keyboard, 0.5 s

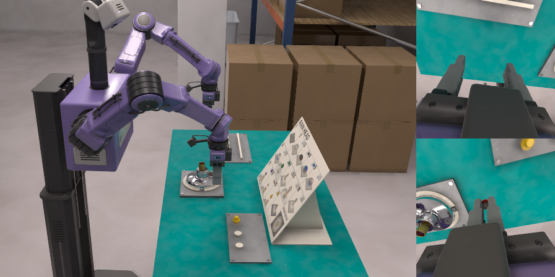R 46 818 1450, 0 100 -1, -4 -1 -100, 10. L 16 781 1918, 0 100 0, -4 0 -100, 66. Base. Camera 937, 1 42 91, 100 -2 0

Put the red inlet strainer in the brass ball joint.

R> a34 r5 w112 x3
